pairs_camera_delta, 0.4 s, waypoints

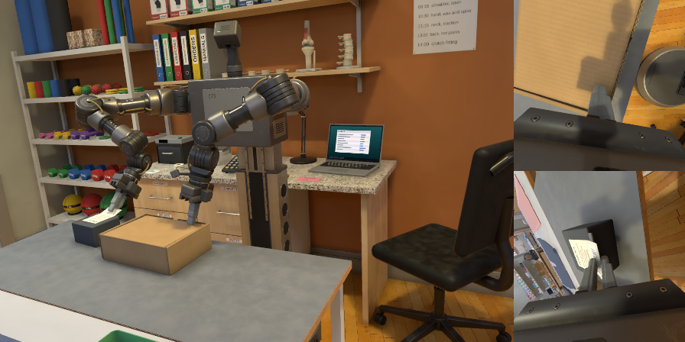R -518 139 1516, -34 86 -39, 45 51 73, 10. L -205 156 1311, -22 96 19, 47 -7 88, 0. Base. Camera 546, -7 -97 -24

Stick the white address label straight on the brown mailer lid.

R: position x=-1 y=+0 z=+0 rotation rx=+0.1 ry=+0.0 rz=-0.1 grip=-10 | L: position x=+0 y=+4 z=+1 rotation rx=+0.2 ry=+0.0 rz=-0.1 | base forward=+0 left=+0 turn_left=+0.0
